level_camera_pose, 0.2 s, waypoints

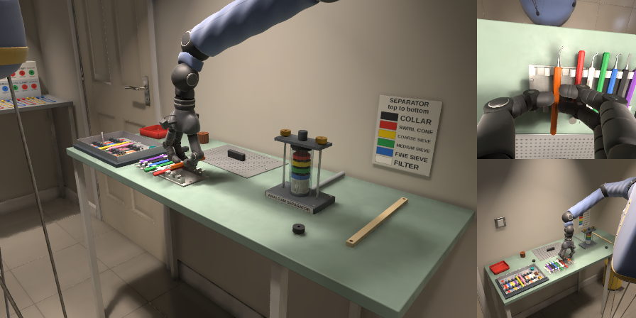R -168 371 1051, -7 100 6, -71 -9 69, 5, tips 0 -15 158, 15 13 159, -15 12 160. Base. Camera 1267, 0 32 95, 100 0 0
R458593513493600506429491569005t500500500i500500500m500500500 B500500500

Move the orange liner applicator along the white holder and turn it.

R461594510513598487430518569000t500504498i500498499m500496498
